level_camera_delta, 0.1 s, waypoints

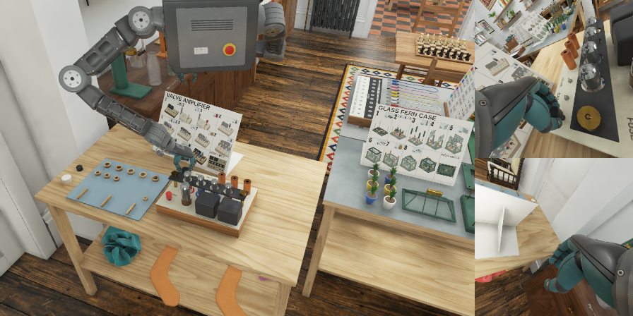R -231 882 1712, 1 100 0, -94 1 -34, 34, tips 15 22 125, 24 72 126, 7 71 126, -10 40 66. L -198 1025 1163, -1 100 -1, -95 -2 -30, 19, tips 15 -29 124, 24 -63 125, 7 -63 125, -11 -43 56. Base. Camera 1936, 2 63 77, 100 -3 0

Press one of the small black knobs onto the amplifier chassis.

R500501500500500500500t500499500i500500500m500500500r500500499 L500500500500500500486t502478492i498512496m499512495r500500500
